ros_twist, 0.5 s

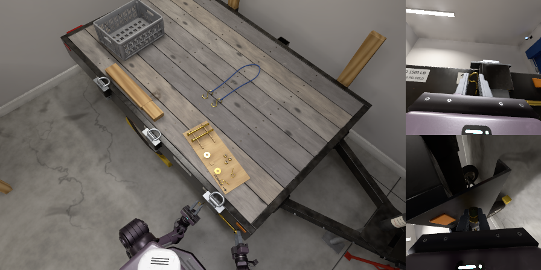R 479 -59 638, 62 73 -27, -41 1 -91, 18. L 422 204 674, 67 0 74, 1 -100 -1, 23. Base. Camera 116 -71 2246, 35 33 -88, 73 -68 4

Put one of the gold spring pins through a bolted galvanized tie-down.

right_twist: {linear: {x: 0.000, y: 0.011, z: 0.000}, angular: {x: 0.00, y: 0.00, z: 0.00}}
right_gripper: {position: 0.000}
left_twist: {linear: {x: 0.000, y: 0.000, z: 0.000}, angular: {x: 0.00, y: 0.00, z: 0.00}}
left_gripper: {position: 0.000}
cmd_vel: {linear: {x: 0.000, y: 0.000}, angular: {z: 0.000}}
